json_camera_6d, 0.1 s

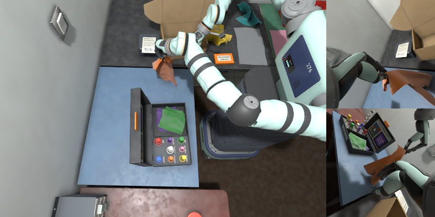R 138 -273 887, -9 43 90, -81 49 -32, 29, tips 13 19 104, 18 60 105, 3 60 105. L -9 -237 781, -11 30 95, 74 66 -12, 0, tips 11 -31 104, 18 -40 105, 4 -34 103. Base. Camera 870, 2 -39 -92
{"right": {"position": [0.138, -0.273, 0.887], "rotation": [0.578, 0.758, -0.303, -0.811, 0.491, -0.319], "gripper": 0.029, "thumb": [0.013, 0.019, 0.104], "index": [0.018, 0.060, 0.105], "middle": [0.003, 0.060, 0.105]}, "left": {"position": [-0.009, -0.237, 0.781], "rotation": [0.664, -0.686, 0.298, 0.739, 0.663, -0.122], "gripper": 0.000, "thumb": [0.011, -0.031, 0.104], "index": [0.018, -0.040, 0.105], "middle": [0.004, -0.034, 0.103]}, "base": [0.000, 0.000, 0.000]}

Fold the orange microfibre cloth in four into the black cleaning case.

{"right": {"position": [0.138, -0.273, 0.887], "rotation": [0.578, 0.758, -0.303, -0.811, 0.491, -0.319], "gripper": 0.029, "thumb": [0.012, 0.018, 0.104], "index": [0.018, 0.060, 0.105], "middle": [0.004, 0.061, 0.105]}, "left": {"position": [-0.010, -0.227, 0.790], "rotation": [0.664, -0.685, 0.298, 0.738, 0.663, -0.121], "gripper": 0.000, "thumb": [0.015, -0.056, 0.093], "index": [0.016, -0.024, 0.097], "middle": [0.004, -0.030, 0.101]}, "base": [0.000, 0.000, 0.000]}
